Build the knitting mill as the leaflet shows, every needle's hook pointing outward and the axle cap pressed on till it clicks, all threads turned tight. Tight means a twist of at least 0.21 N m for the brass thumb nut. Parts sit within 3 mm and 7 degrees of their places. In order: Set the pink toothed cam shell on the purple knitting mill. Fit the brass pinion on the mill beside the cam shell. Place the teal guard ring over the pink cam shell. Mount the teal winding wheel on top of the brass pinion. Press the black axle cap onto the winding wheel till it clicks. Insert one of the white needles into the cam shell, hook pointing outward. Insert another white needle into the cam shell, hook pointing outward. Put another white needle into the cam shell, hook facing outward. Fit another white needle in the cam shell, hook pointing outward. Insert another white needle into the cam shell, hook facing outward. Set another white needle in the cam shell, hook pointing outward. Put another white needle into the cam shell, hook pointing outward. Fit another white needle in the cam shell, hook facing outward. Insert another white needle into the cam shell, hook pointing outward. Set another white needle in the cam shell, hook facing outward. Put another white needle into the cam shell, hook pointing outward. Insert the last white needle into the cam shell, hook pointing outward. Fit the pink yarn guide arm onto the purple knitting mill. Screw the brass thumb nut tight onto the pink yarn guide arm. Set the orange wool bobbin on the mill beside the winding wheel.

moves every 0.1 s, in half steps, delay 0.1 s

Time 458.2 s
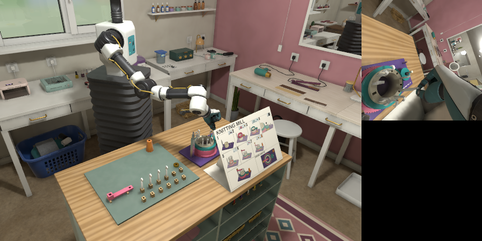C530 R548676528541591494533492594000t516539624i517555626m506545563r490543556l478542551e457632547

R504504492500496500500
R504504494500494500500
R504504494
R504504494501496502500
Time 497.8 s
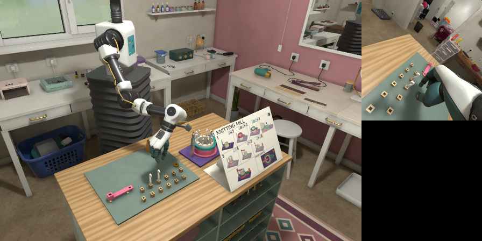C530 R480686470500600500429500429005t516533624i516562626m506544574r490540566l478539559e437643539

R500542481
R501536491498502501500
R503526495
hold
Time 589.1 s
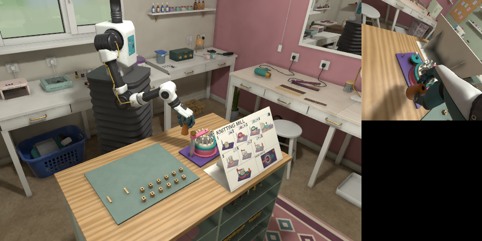C530 R513684547499600499599501485025t516525624i524565625m506566625r490541560l479540554e421665578

R599502539500460500500
R596504542499458498500
R594506542501458497500
R589508540502462499500
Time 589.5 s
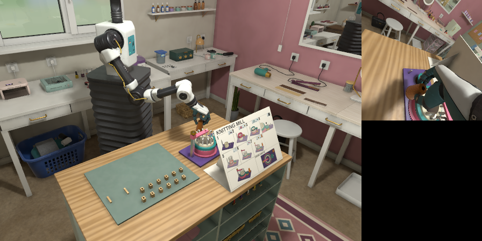C530 R536684557499600499598501521025t516526624i524565625m506566625r490541560l479540554e445655579

R580510537500466500500
R568514532499470498500
R555520526499476498500
R540522518501484497500
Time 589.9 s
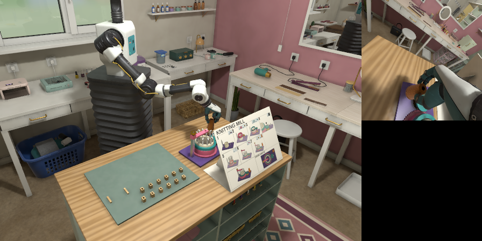C530 R550687564499600499591501541025t516526624i524565625m506566625r490541560l479540554e456646579

R522524508502492499500
R508524499
R503516497
Rt499507499
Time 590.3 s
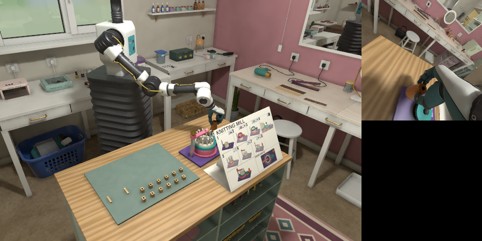C530 R554691566499600500589501546025t516526624i524565625m506566625r490541560l479540554e461642578

hold
hold
hold
Rt501509498i500495500m500495499
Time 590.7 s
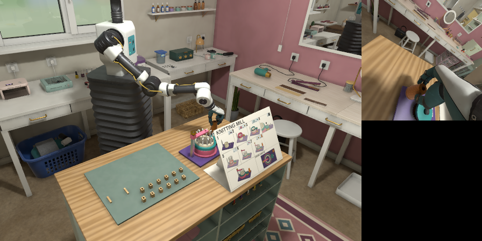C530 R554691566499600500589501546025t514526625i524565625m506566625r490541560l479540554e461642578

Rt501511497m500495498r500501499
Rt501512497i499494499m500494498r500501498l500501499
Rt501514497i499493498m500493498
hold
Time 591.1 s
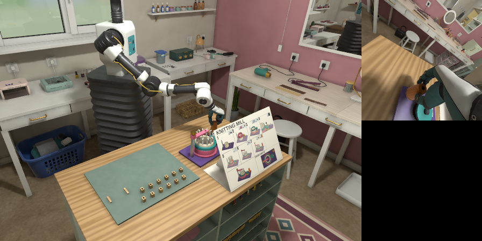C530 R554691566499600500589501546024t514526624i524565626m506566625r490542559l479541553e461642578

Rt502515496i499492498m500492497r500501498l500501498
hold
hold
hold
R501506496498498494500
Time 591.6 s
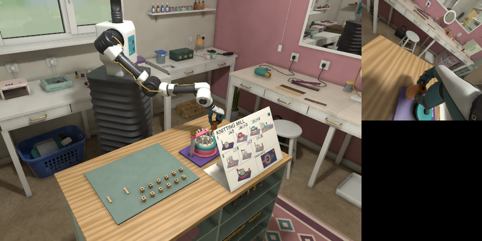C530 R554691566499600500589501546023t515526624i524564626m507566626r490543557l478542551e461642578

R502510493497498491500
R501510496500500494500
R501504497
hold
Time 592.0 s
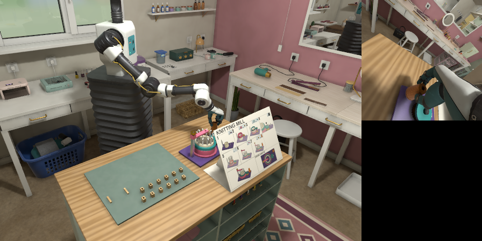C530 R554692566504600499589497546023t515526624i524564626m507566626r490543557l478542551e459644579

hold
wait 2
R504502499
hold
hold
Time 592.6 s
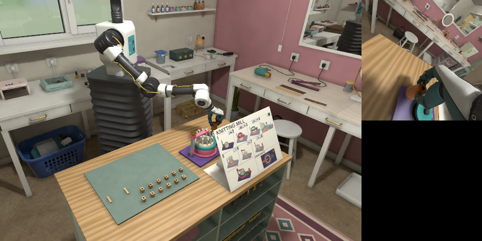C530 R554692566504600499589497546023t515526624i524564626m507566626r490543557l478542551e459644579

hold
hold
hold
Rt503515496r500500499
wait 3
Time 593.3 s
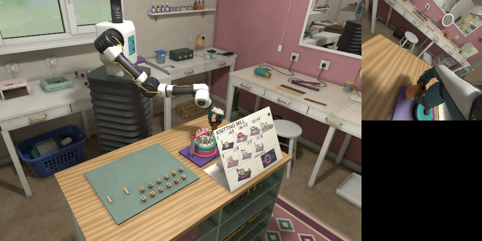C530 R554692566504600499589497546023t516526624i524564626m507565626r490543556l478542551e459644579

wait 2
R503504497
hold
R503504495
hold
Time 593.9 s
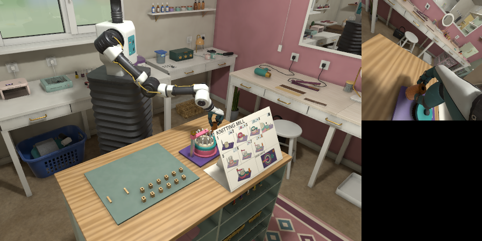C530 R554693566504600499589497546023t516526624i524564626m507565626r490543556l478542551e459643579

R503504497
R503508497
R501512497
R501514497
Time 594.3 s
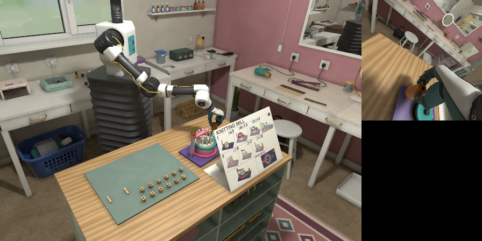C530 R554694566504600499589497546023t516526624i524564626m507565626r490543556l478542551e459643578

R501514497
R503512497
R503514497
R503514497
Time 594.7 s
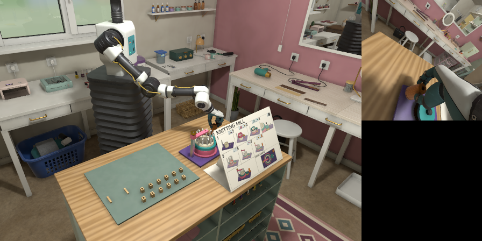C530 R554696566504600499589497546023t516526624i524564626m507565626r490543556l478542551e459643578

R501512497
R501512497499500498500
R501514497
R504514499
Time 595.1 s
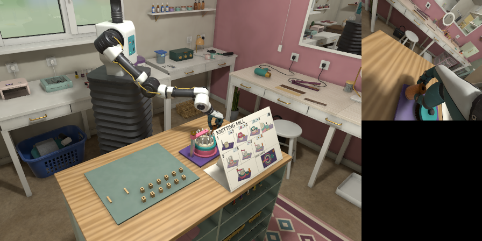C530 R554699566505600499589497546023t516526624i524564626m507565626r490543556l478542551e459643578

R503514497
R503512497
R503512497
R503514497
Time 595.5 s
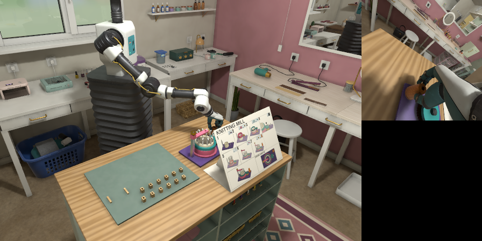C530 R554701566505600499589496546023t517526624i525564626m507565625r490543556l478542551e459643578

R503502497t500515497
hold
hold
hold
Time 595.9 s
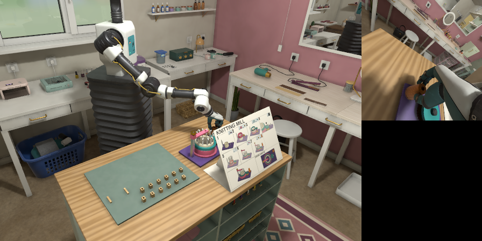C530 R554701566504600499589497546023t516526625i524564626m507565625r490543556l478542551e460643578

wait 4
R503500497
R503502497500498500500
R503502497500496500500
R503504497500494500500t499515496m499494498
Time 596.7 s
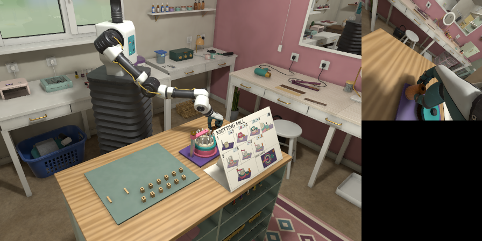C530 R554701566504600499588497547023t516526625i524564626m507565625r490543556l478542551e460643578

R503504497500494500500
R503506497500496500500
R505506496500496500500
R505506496500494500500
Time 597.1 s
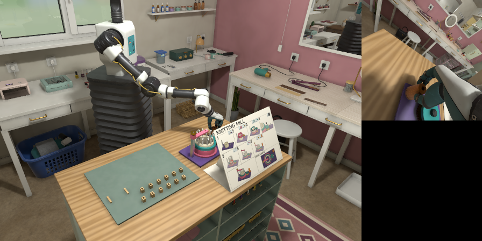C530 R554701566504600499587497550023t516526625i524564626m506565625r490543556l478542551e460642577

R503508497500494500500
R503508497500494500500
R503510495500494500500
hold
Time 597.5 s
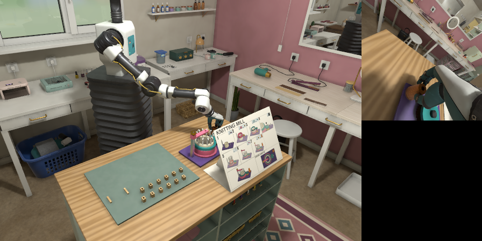C530 R554701566505600499584497554023t516526625i524564626m506565625r490543556l478542551e461641576

hold
hold
R504512494
R504518494
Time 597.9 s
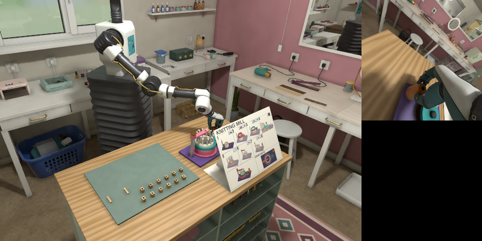C530 R554701566505600499584497555023t516526625i524564626m506565625r490543556l478542551e462641576

hold
R503502497
hold
hold
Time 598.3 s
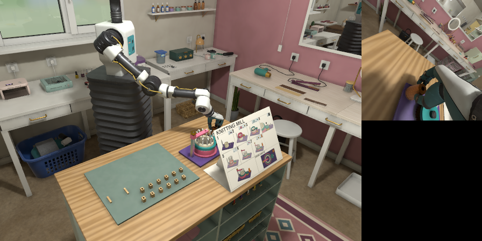C530 R554701566504600499584497555023t516525625i524563626m506564625r490543556l478542551e462640576

Rt498516496i498494498
hold
hold
R503502497
hold
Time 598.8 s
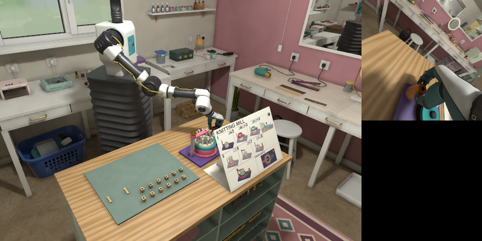C530 R554701566504600499584497555023t515526625i524563626m506565625r490543556l478542551e462641576

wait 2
Rt500512497i499495499m501496499
Rt500504499i500498499m500499499
Rt500499500i500501500m500501500
Rt500497500i500503500m499503500
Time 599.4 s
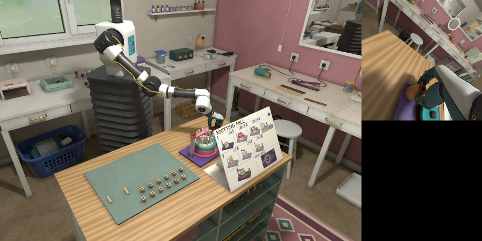C530 R554701566505600499584497555025t515524625i524564626m506565625r490543556l478542551e461641576

Rt500495500i500505500m500505500
Rt499490500i500514500m500511500r500499502l501498502
Rt500493500i500510500m500509500r500498506l500499503
Rt500497500m500505500r500499505l500498506
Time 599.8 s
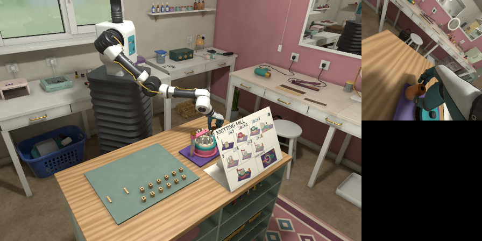C530 R555701566505600499584497555042t515517625i524574626m506574626r490542557l479541552e461641576

Rt500501500r500499503
Rr500500502l500500503
R503500497r500500502l500500502
R503480497m501500500r500500502
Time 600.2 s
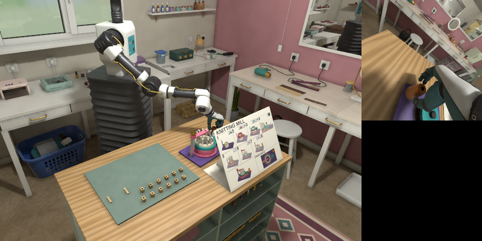C530 R554701566505600499584497555045t515517625i524577626m506576626r490541563l478540558e461641576

R497458499500498500500r500500502
R473444509500488500500r500500502l501500501
R446446520501476502500
R428462530501468502500r500499501
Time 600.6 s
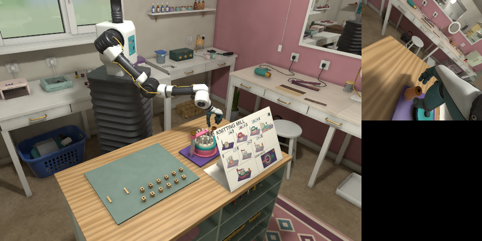C530 R551691568505600499580497560044t515517625i524577626m507576626r490541565l479539559e459644577

R420478533501466502500
R426492531503468501500
R437498527503472501500
R450500521501476502500
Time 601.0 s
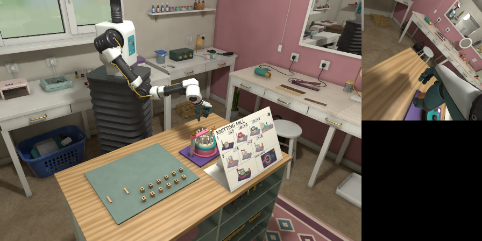C530 R532687575505600500563497578044t515517625i524577626m507576626r490540566l479539559e447654582

R463500515501482502500
R481502506501490502500
hold
R501502497
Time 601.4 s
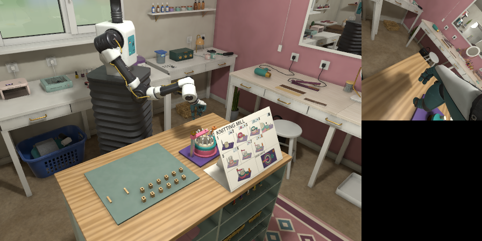C530 R527686578505600500556497583044t515517625i524577626m507576626r490540566l479539559e444655583

R501502497
hold
hold
hold
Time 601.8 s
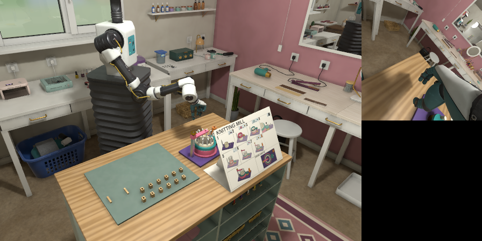C530 R527686578504600500556497583044t515517625i524577626m507576626r490540566l479539559e444655583

hold
hold
hold
hold
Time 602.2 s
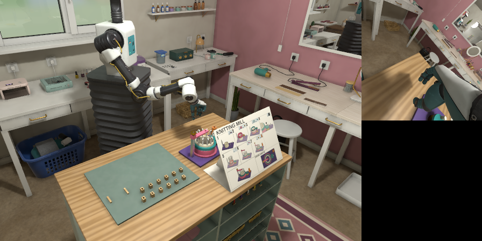C530 R527686578504600500556497583044t515517625i524577626m507576626r490540566l479539559e444655583

done
